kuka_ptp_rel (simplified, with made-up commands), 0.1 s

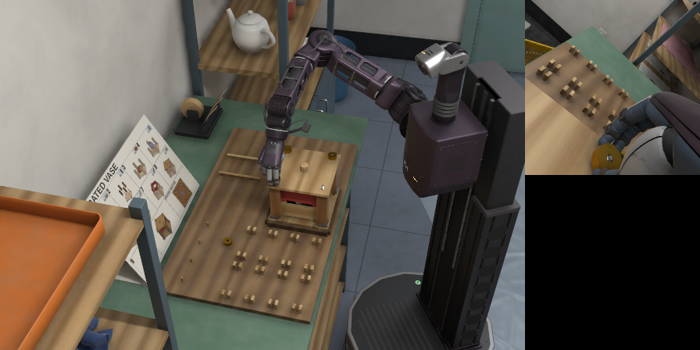R joints 122 48 -121 109 111 -42 -6, 485 -103 186, 0 -1 -100, 55 84 -1, 18, tips 12 24 104, 20 54 105, 6 55 105, -8 34 50, -17 33 45. Torso joints 614. Base. Camera 829 1265 1468, -16 -73 -67, -97 25 -4

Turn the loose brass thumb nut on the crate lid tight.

PTP_REL {A1 1.51, A2 -0.82, A3 -1.16, A4 3.03, A5 -10.17, A6 -1.53, A7 17.88}
GRIP(3.1)
SET_torso({t1 0.9})
